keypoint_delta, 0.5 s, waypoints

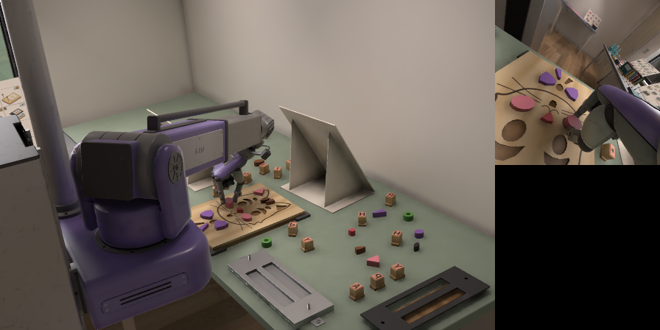R -134 843 1607, -3 100 -1, -95 -3 -31, 2, tips 15 31 122, 16 64 123, 7 32 71, -8 28 65, -17 31 57. Base. Camera 883, -4 42 91, 100 9 0

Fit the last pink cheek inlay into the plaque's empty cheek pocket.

R501506500492500498501499500t500509497i501489497m500501499r500501498l500500500
